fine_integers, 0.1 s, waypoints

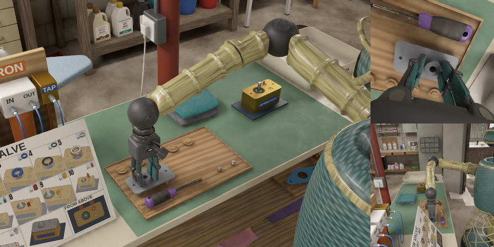R 640 217 46, 0 0 -100, 8 100 0, 39. Base. Camera -243 816 1043, 61 -52 -60, -63 -77 3
64006,21688,4579,-1264,-31382,-9,3907,0,0,0

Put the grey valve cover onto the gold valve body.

64020,21681,4574,-1269,-31388,-11,2900,-45,1,-2
